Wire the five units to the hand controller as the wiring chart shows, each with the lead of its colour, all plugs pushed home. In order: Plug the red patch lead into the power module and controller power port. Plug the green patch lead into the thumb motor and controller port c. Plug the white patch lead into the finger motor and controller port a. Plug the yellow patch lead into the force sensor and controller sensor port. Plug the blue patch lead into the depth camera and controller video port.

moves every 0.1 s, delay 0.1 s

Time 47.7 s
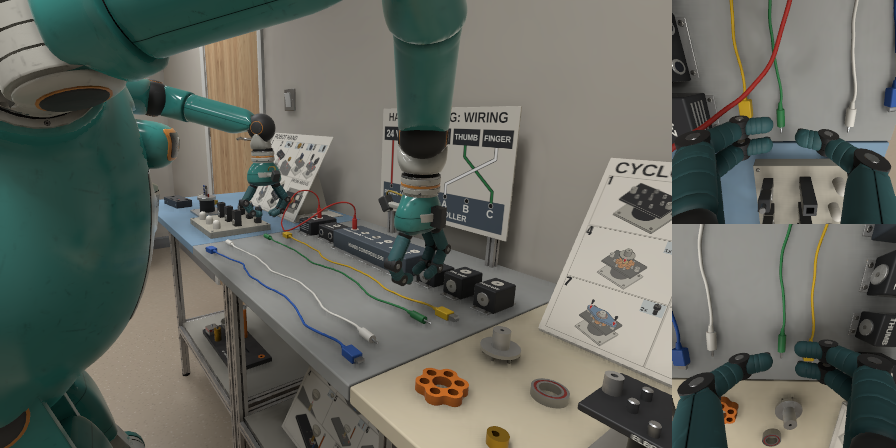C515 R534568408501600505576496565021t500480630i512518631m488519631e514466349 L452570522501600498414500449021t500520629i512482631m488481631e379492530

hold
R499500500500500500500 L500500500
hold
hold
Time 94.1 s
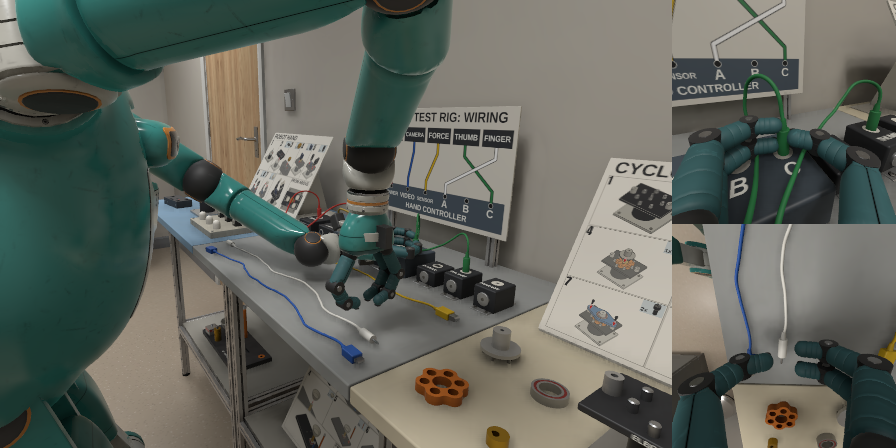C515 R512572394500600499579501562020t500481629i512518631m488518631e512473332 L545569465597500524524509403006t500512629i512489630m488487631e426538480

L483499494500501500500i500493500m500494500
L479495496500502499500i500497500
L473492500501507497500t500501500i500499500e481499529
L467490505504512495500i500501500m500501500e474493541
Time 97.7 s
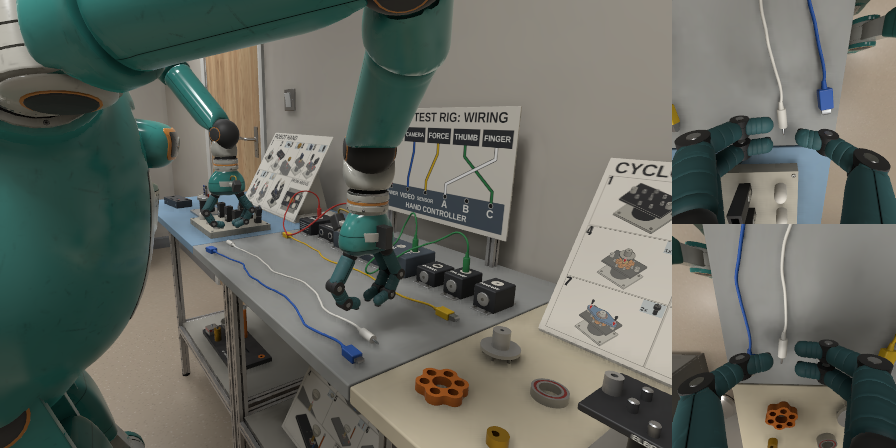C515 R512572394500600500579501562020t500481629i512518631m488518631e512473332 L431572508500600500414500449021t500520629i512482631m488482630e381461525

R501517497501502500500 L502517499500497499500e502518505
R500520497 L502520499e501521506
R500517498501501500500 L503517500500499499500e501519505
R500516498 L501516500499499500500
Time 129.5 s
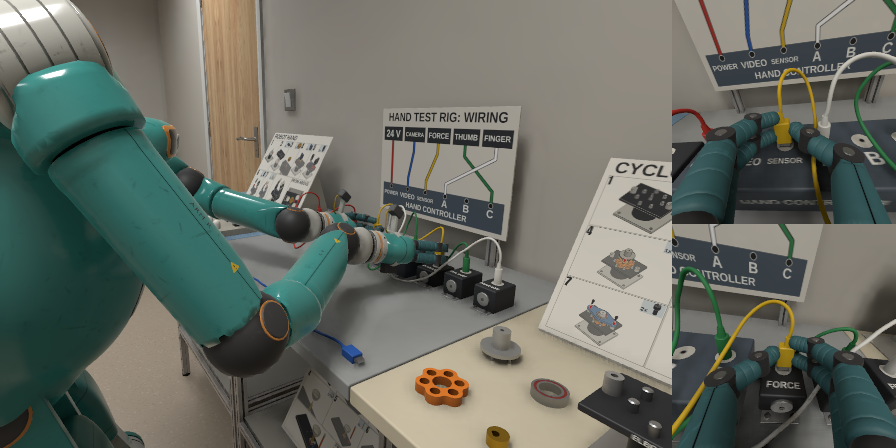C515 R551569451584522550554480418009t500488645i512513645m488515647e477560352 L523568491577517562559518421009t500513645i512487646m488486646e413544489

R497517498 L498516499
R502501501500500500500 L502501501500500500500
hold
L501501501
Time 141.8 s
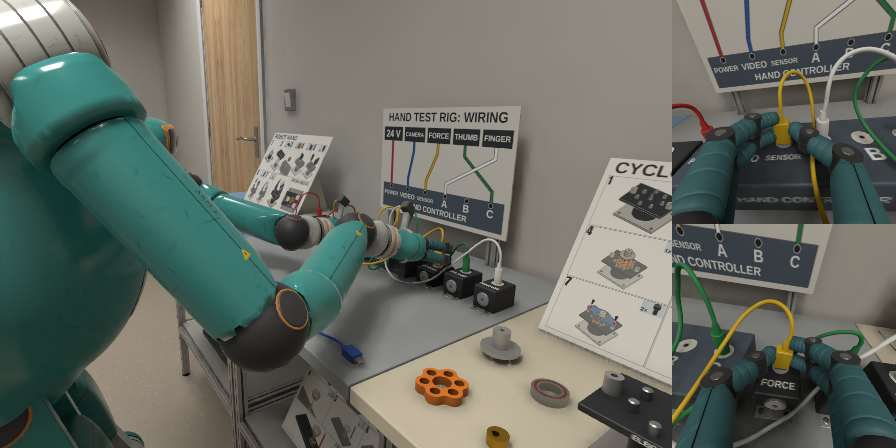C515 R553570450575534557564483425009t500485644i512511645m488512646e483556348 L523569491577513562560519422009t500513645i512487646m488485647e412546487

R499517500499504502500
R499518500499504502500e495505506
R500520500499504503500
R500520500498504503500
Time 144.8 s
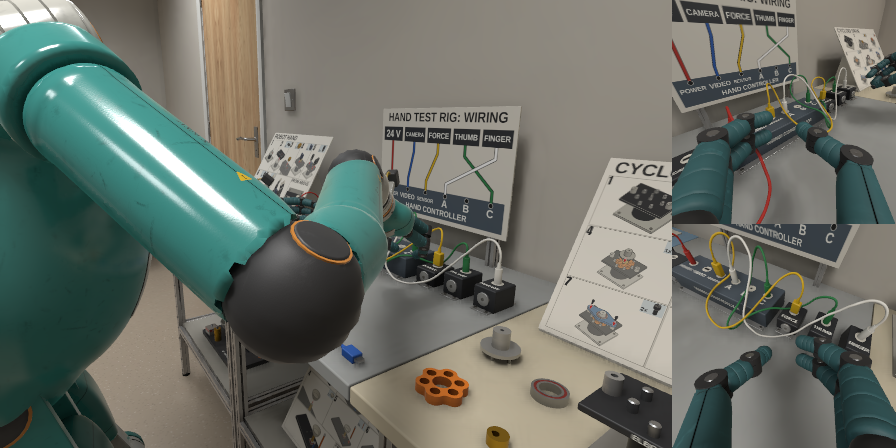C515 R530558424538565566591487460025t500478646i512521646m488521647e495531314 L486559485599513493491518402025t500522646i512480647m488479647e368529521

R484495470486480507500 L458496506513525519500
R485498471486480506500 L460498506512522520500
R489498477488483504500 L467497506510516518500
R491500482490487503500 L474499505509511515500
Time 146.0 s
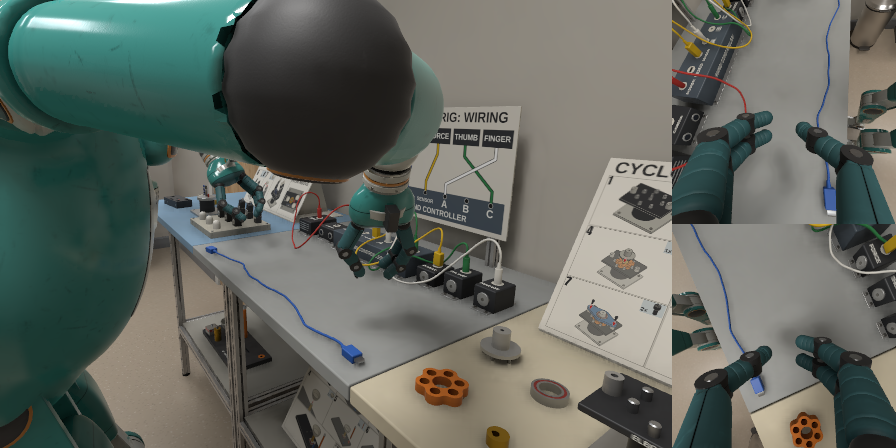C515 R515558396495593535596495526025t500478646i512521646m488521647e500500303 L447559490552579467428520434025t500522646i512480647m488479647e366461526

R487508477486482496500 L467506506515504521500e510480491
R486510476485480495500 L466509507518503523500e512491495
R487513478485481494500 L468513506518502522500e516498499
R489515482488484494500 L475514505516500519500e522507501
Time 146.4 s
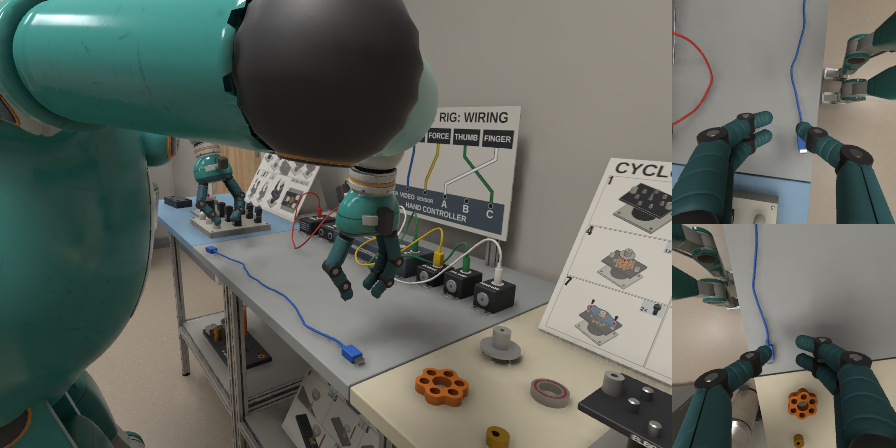C515 R510562385495599513585498552025t500478646i512521646m488521647e501498304 L432562493522596486420510441025t500522646i512480647m488479647e371452522

R492517487491487496500 L482516504511499515500e521512503
R495520492494492497500 L489519502507498512500e521516505
R497515496497496498500 L494515501503498508500e516513503
R498508498
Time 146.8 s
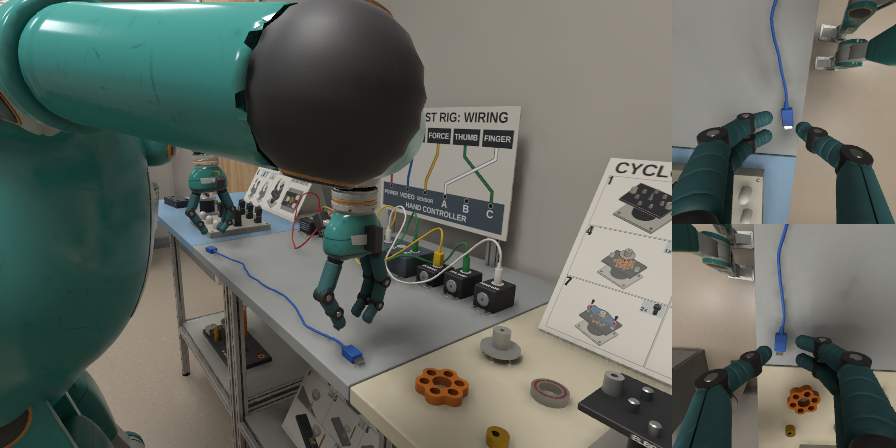C515 R507569380500600501576500566025t500478646i512521646m488521647e502501306 L425570494502600500420501441025t500522646i512480647m488479647e379456523

hold
R499500499499500500500
L500501500
hold
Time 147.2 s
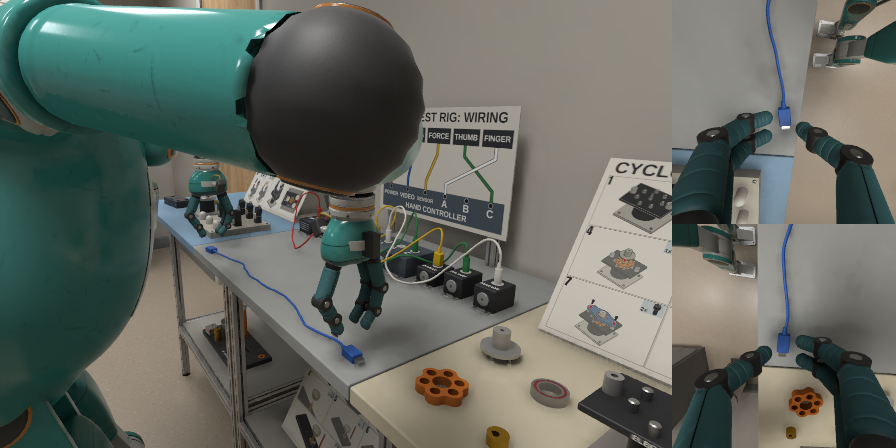C515 R506570379500600499575500566025t500478646i512521646m488521647e502502306 L424570494500600500420500440025t500522646i512480647m488479647e381458523

hold
hold
R501510500501501500500 L500509499500499500500e503510503
R502519499 L500518499e504520506
R501520498 L501520500e502524507
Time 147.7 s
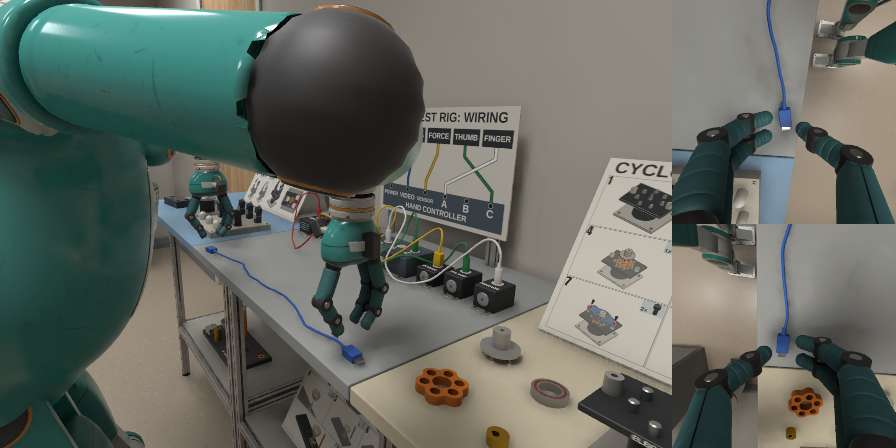C515 R507572379500600500575500566025t500478646i512521646m488521647e502502306 L424572494500600500420500440025t500522646i512480647m488479647e381459524

R501515499 L501516500e499521506
R500513499 L500514500e499517505
R499511499 L500510500e500513503
R500506500 L500505500e500506501
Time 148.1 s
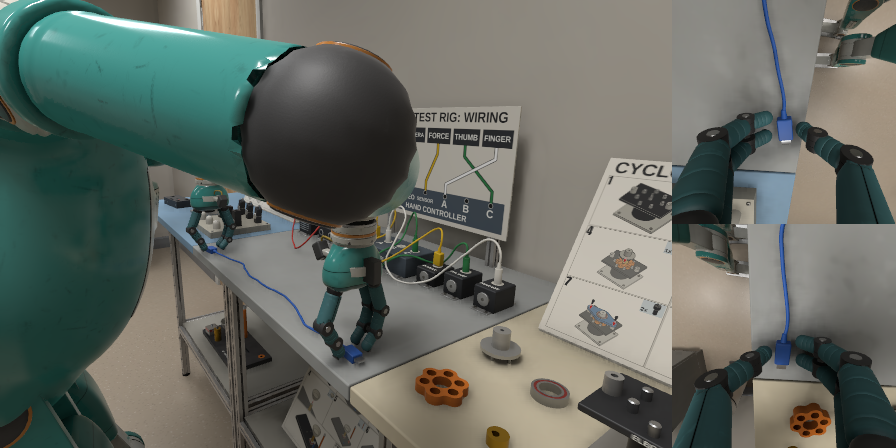C515 R507579379500600500575500566025t500478646i512521646m488521647e501506306 L424580494500600500420499440025t500522646i512480647m488479647e382469527

Le500503500
Rt500501500
hold
hold
R499502500500501501500t500505500i500495500m500495500 L500502500500501500500t500495500i500505500m500505500
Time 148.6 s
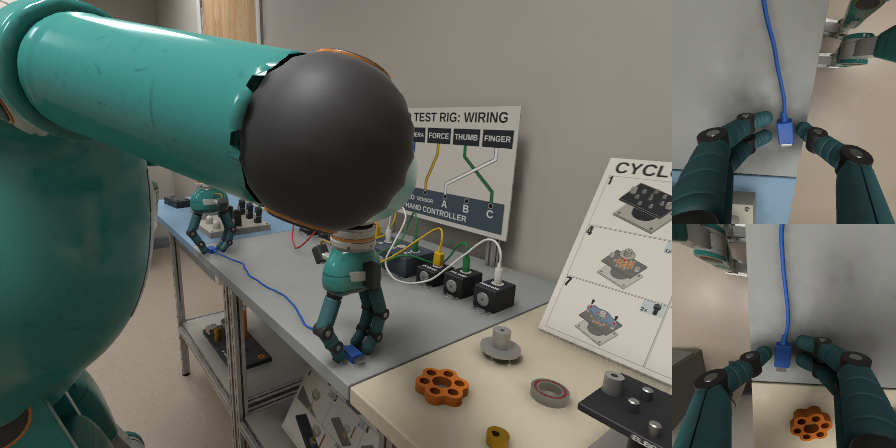C515 R507580379501600500575500566025t500478645i512521646m488520647e501507306 L424581494500600500420500440025t500522646i512480647m488479646e382470527

R498502500500502501500 L499503500500503500500
Rt500505500 Li500505500
Rt500505500i500495500m500495500 Lt500495500i500505500m500505500
R500501501i500495500m500496500 Lt500495500i500505500m500504500
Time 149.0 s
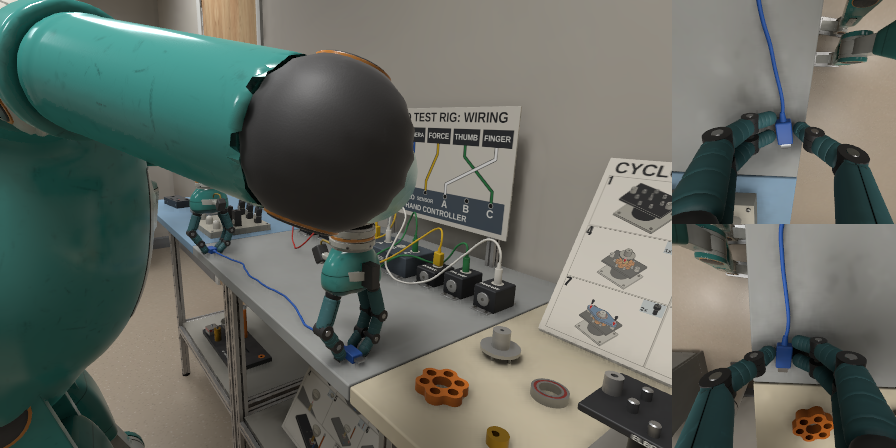C515 R507580379500600500577500564017t500483645i512517647m488516646e501507306 L424581494500600500419500442017t500519646i512484647m488484646e382470527

Rt500499500i500499500m500495500 Lt500495500i500505500m500504500
R500502501t500504498i500497499m500498499 Lt500499500i500500499m500505500
Rt500513495i500491497m500492497 Lt500494498i500504499m500503499
Rt500521491i500486494m500488495 Lt500486494i500509496m500508496
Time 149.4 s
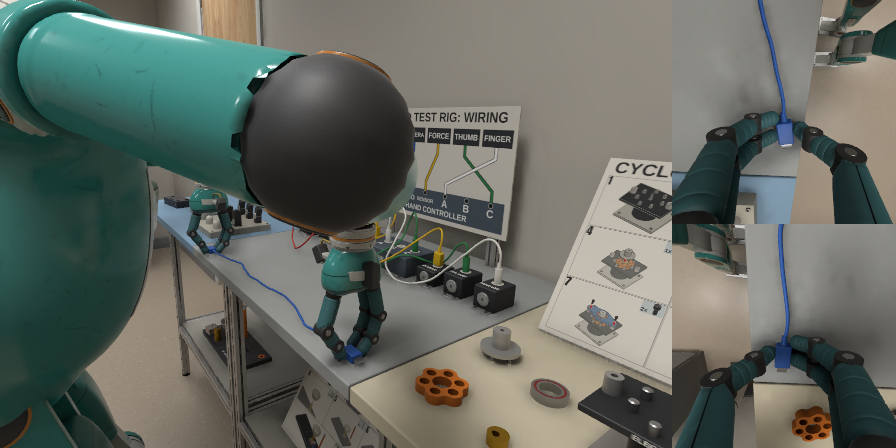C515 R507580379500600500577500564015t500483646i512515647m488514647e501507307 L424581494500600500419499442014t500518646i512486647m488486647e382470527

Rt500521490i500484493m500485494 Lt500478490i500515494m500513494
Rm500484494 Lt500479490i500515494m500515494
Rt500519491i500485494 Li500515494m500515494
hold
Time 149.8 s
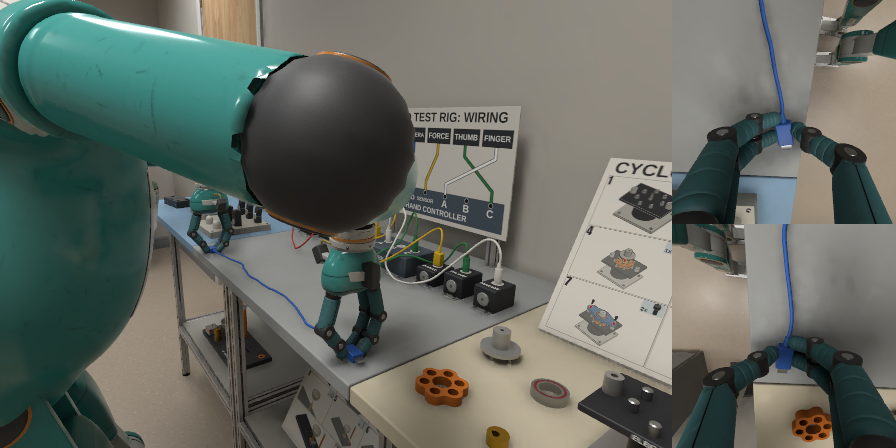C515 R507580379500600500577500564010t500486644i512513646m488514646e501507307 L424581494500600500419500442010t500515645i512489646m488487646e382470527

Li500514494
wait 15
R496487508505495499500 L502491500499499499500
R492472517510489496500 L505480500498497498500
R491463526516486495500 L510473502495492494500t500483492i500512495m500513495
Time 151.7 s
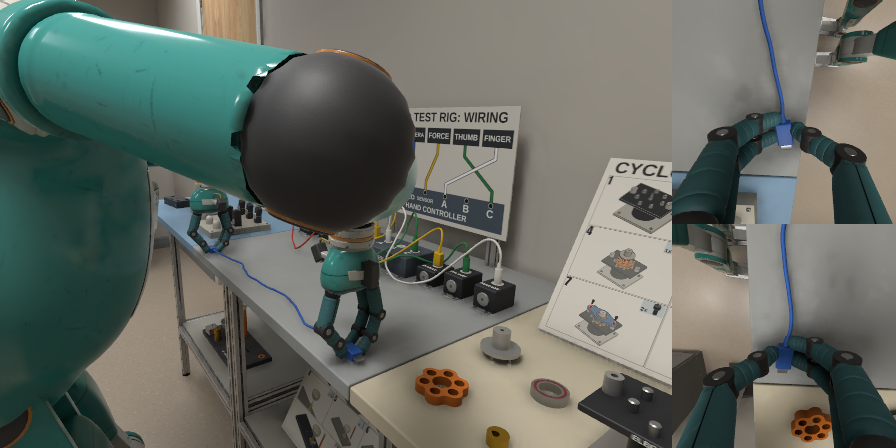C515 R506578380501600503575498567010t500486644i512513646m488514646e501506306 L424580494500600499419500441009t500515645i512489646m488487646e381469527

R491462534522484496500 L514472504492488491500t500486494i500509496m500511496
R494465541527484497500 L519473506490485489500
R496468547529486499500 L524475508489482487500
R499473550531489502500 L527479510490481485500m500511496
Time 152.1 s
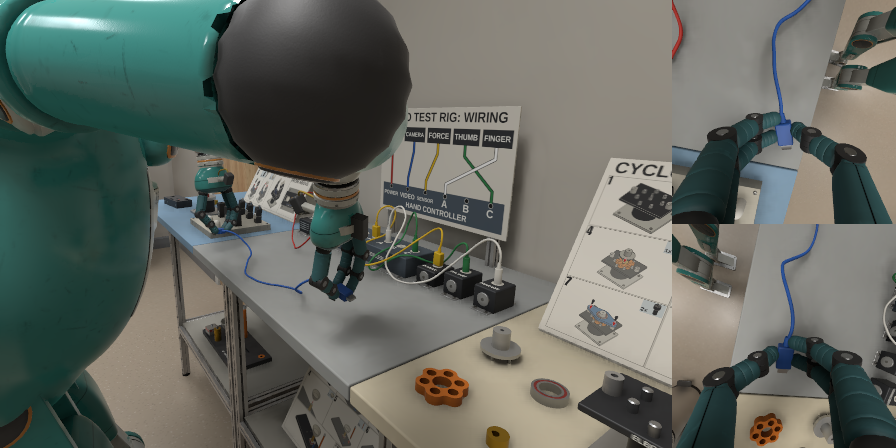C515 R502562396503594534557470577010t500486644i512513646m488514646e499499302 L431568495514599490430503428010t500515645i512489646m488487646e368465527

R500478550533493504500 L527482511491482484500
R501484546533498506500 L525486510493483484500
R502488541533502508500 L524490510495484485500e491502500
R503491537532506511500 L522492509496486487500e497502500
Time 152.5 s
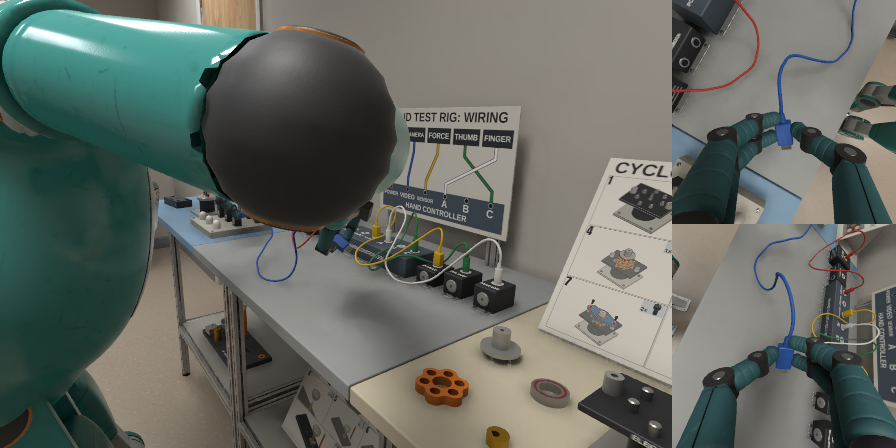C515 R501551418493568573551440562010t500486644i512513646m488514646e497507302 L443559500540591485453506412010t500515645i512489646m488487646e359466527

R503495533530509513500 L520493508497487488500
R502496532529512514500 L519494508499488488500
R501498531527513515500 L518497508499488489500t500485494i500511496
R502498532526514515500 L519497508499488488500t500486494i500510496
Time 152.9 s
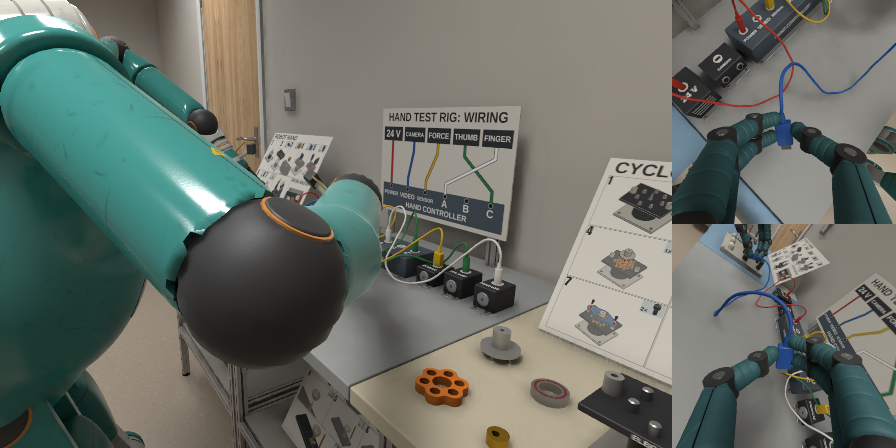C515 R502547434494527596568431524009t500487644i512513646m488514646e491529305 L452556504558581491473509404010t500515645i512489646m488487646e358468527

R502499533525514514500e462563535 L520497508500488488500t500484493i500511495m500513495
R501500531520514512500e464552538 L519497508500489488500t500482492i500513494m500514494
R502500528515513510500 L517497508501490489500t500484493i500512495m500513495
R501499527513511509500e464535540 L516498507501490490500t500482492i500513495m500514494
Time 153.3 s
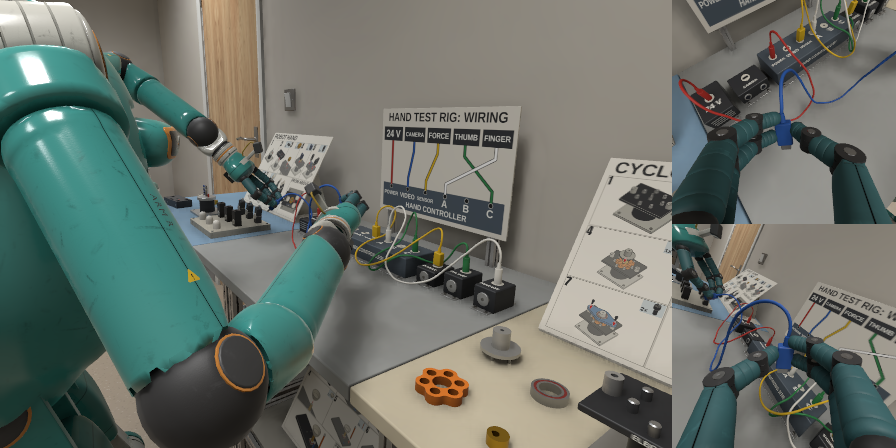C515 R503546447510495599582444489009t500487644i512513646m488514646e476554319 L460555507570571501490511401010t500515645i512488646m488487646e358477529

R502502531513513510500e457535549 L520500508502489489500t500480491i500515494m500516493e507530503
R505502542514519513500e458529563 L527501511503485486500t500485493i500511495m500512495e512546503
R505502551513524516500e467517573 L532502514505482483500e517559499
R506505555509526519500e470506579 L535503516507481482500t500483493i500513495m500514495e522567493
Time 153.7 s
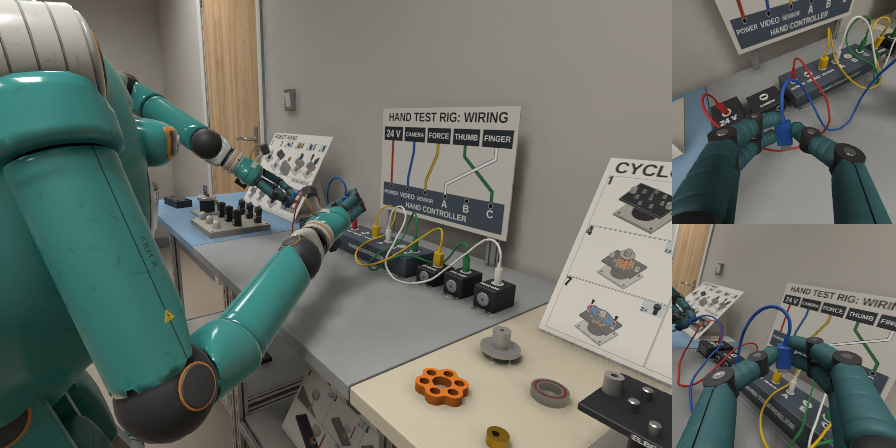C515 R505545463536476590584465457009t500487644i512513646m488514646e459569341 L471554511581556518512514402009t500514645i512488646m488486646e361490530

R508508554503526520500 L537505517508481482500t500481491i500514494m500516493e526573485
R509512552496525521500 L537509517508481483500i500515494e529575477
R510515548491522520500e488475575 L534512517509482485500i500515493m500517493e529570469
R511519540486517516500e508470559 L530515516509485488500e526560465
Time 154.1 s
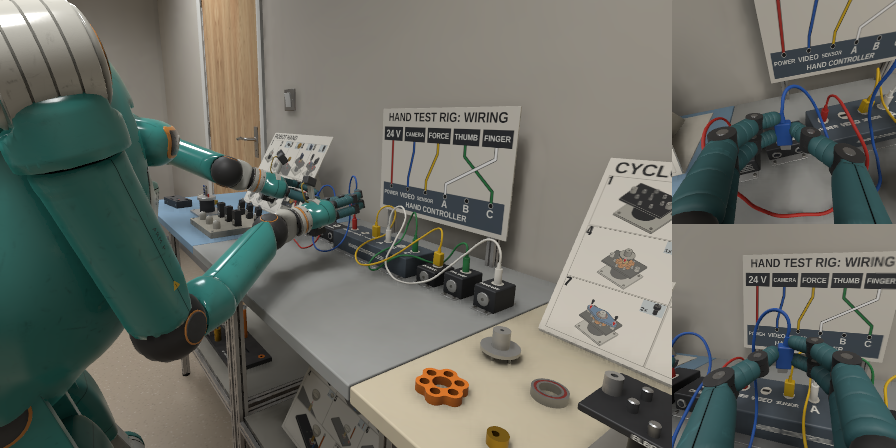C515 R510548485573487567566491426009t500487644i512513646m488514647e446567376 L487556519583531546543517411009t500514645i512488646m488486646e372520525

R512519530485512510500e520471543 L526515513507489492500e521547467
R513522520486506504500e520478527 L520517511504494496500e515532474
R511518512489501501500e513486515 L514513508e509518484
R506509506 L507507503501500500500e504508492
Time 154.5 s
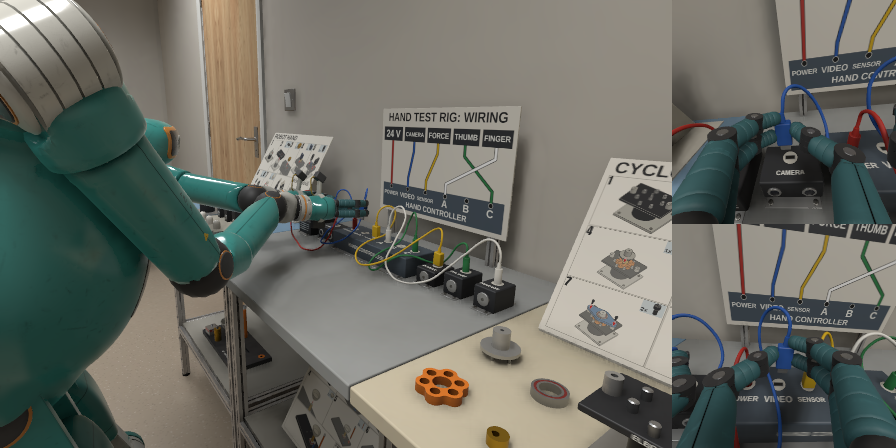C515 R516557499585510551552484416009t500487644i512513646m488514647e451556396 L497562526577515562559519422009t500514645i512489646m488486646e381541511

Lt500482492i500514494m500515494
Lt500487494i500510496m500512495
hold
L501500500
Lt500486494
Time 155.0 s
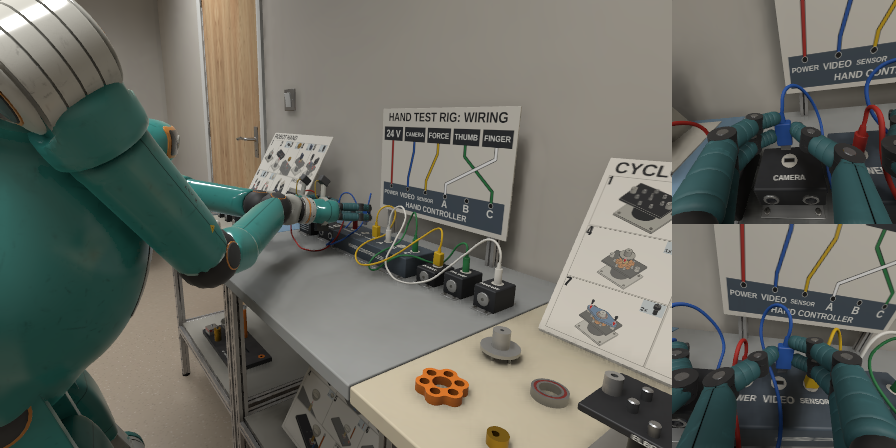C515 R517560500585513551553480417009t500487644i512513646m488514647e453554397 L499564527577515562559520422010t500514645i512489646m488486646e382543509

hold
hold
R500505501 L500505500500500499500
R501509501501501501500 L500509500e498510492
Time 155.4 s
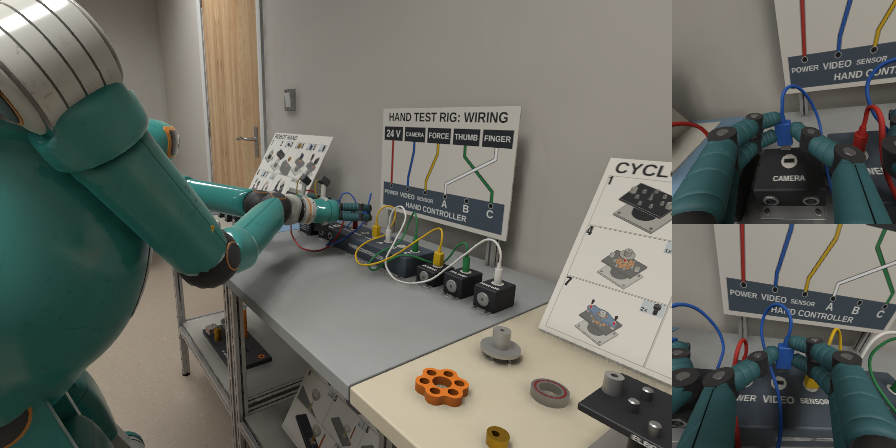C515 R517560500585513551553480417009t500487644i512513646m488514647e453554397 L499564527577515562559520422010t500514645i512489646m488486646e382543509

R501510502 L500511500500500499500e497512490
R500508501 L500509500e497510491
R500505501 L500506500500500499500
hold
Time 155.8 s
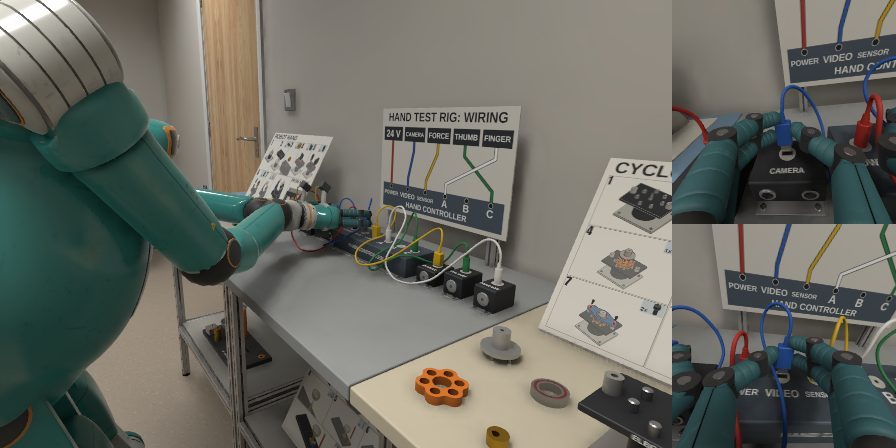C515 R518564501585513551552482417009t500487644i512513646m488514647e453554398 L499568527577514562559519422010t500514645i512489646m488486646e382547506

R500500500
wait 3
R500501500
R500502500 L500501500e499504497
R500503500 L500503500e498507494
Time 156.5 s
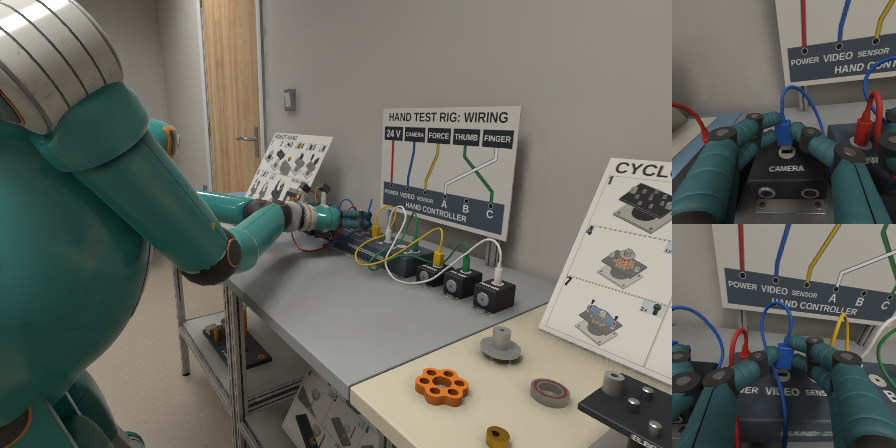C515 R518564501585514551552482417009t500487644i512513646m488514647e453554398 L499568527577513562560519422010t500514645i512489646m488486646e381548505

R500503500 L500505500e498508492
R500503500 L500504500e498507492
R500505500 L500505500e498507493
R500506499 L500506500t500485493i500511495m500513495e498507493
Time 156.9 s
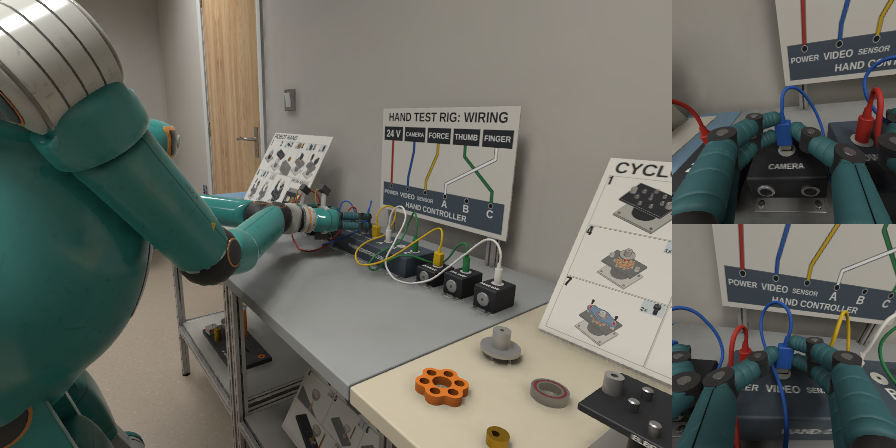C515 R518565501585513551552482417009t500487644i512513646m488514647e453554398 L499570527577513562559519422010t500514645i512488646m488486646e381551502

R500507499 L500507500t500483492i500513494m500514494e498507492
R501508500 L500508501t500481491i500514493m500516493e498507492
R501509500 L499510501i500515493m500517493e498508492
R501501501500500500500 L501501501500500500500e500500501
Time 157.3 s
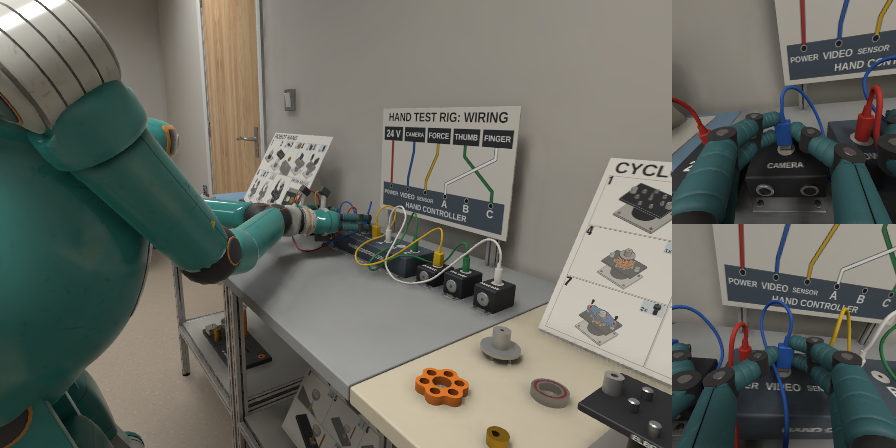C515 R518566501585512551552482417009t500487644i512513646m488514647e453553399 L499570527578512562559519422009t500514645i512488646m488486646e380553499

R501501500500500501500 L500501501499500501500e500497504
R501501500
hold
L500501501
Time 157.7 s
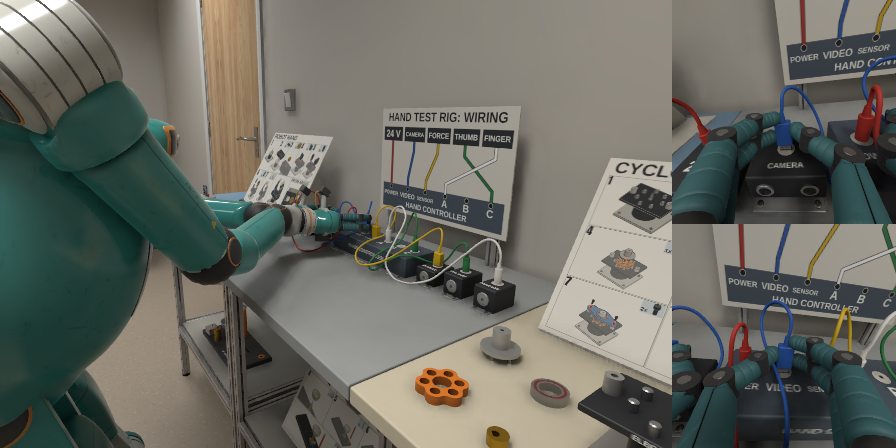C515 R518566501585513551553482417009t500487644i512513646m488515647e453553398 L499570527577513562559519422009t500514645i512488646m488486646e380553499

hold
Rt500520490i500484493m500482492 Lt500479490i500516493m500518493
R500503499499499501500t500521489i500483492m500481491 L499503501500498500500t500478489i500517492m500519492
R500505499499497501500t500522489 L499505500500496500500e503507489
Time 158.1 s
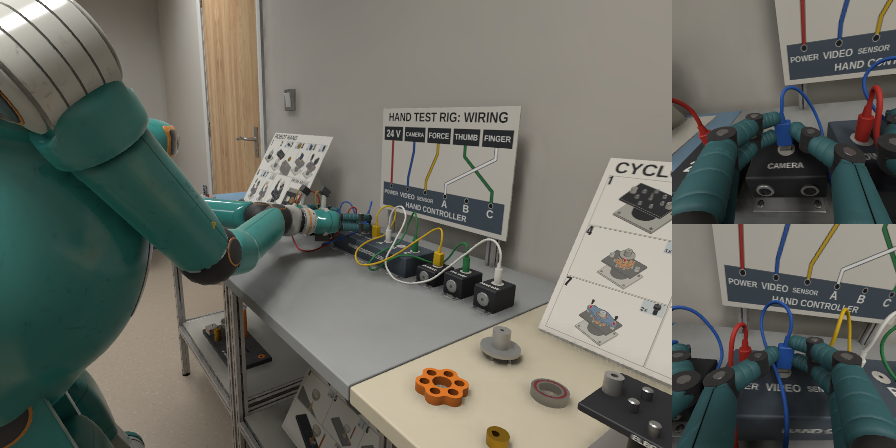C515 R518566501585513551553482417009t500487644i512513646m488515647e453553398 L499570527577513562559519422009t500514645i512489646m488486646e380553499

R500506499499499501500 L499506500499498501500e500508490
R498507499499502502500 L498507500498502502500e494504496
R497508499498505503500 L497508500498505503500e491502501
R497509498497506504500 L496509500498505503500e490501502
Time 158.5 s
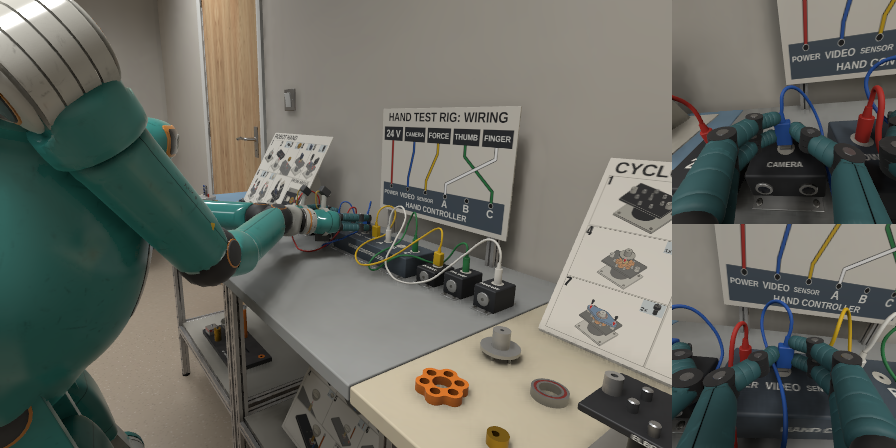C515 R517566501584513552553482417009t500487644i512513646m488514647e453553398 L499570526577514563560518422009t500514644i512488646m488486647e380555497

R497509498497502504500 L496509499498502503500e494504498
R497509497497498504500 L496510499498498504500e499507492
R497511497498497504500 L497512499498497503500e501508490
R497512498 L497513500498498502500e499508490
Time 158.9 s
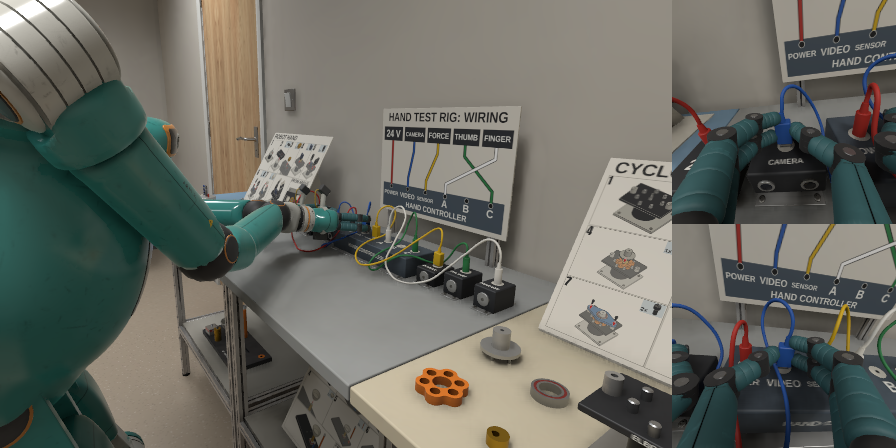C515 R517566501586517549551481416009t500487644i512513646m488515647e452553399 L499570526579516560557519420009t500514645i512489646m488486647e379556496

R497512498 L496514500e498508490
R497512498 L496516500e497508491
R498514498 L497515501e498507491
R498516498 L497517501e498507491
